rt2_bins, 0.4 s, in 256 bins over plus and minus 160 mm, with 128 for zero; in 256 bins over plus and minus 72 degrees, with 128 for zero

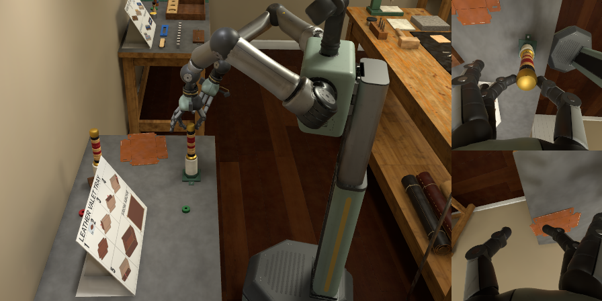R 587 -288 184, 41 4 -91, -9 100 0, 53, tips 0 -36 145, 23 103 129, 0 35 146, -23 101 131. L 549 20 264, 0 1 -100, -97 -26 0, 31, tips 0 25 145, 23 -77 145, 0 -24 146, -23 -76 145. Base. Camera 115 1545 1291, 15 -80 -59, -98 -21 4

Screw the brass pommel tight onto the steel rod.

0 128 128 128 128 128 128 145 128 128 128 128 128 128 128 128 128 128 128 128 128 128 128 128 128 141 186 128 133 129 128 129 128 128 122 129 128 128 128 128 128 128
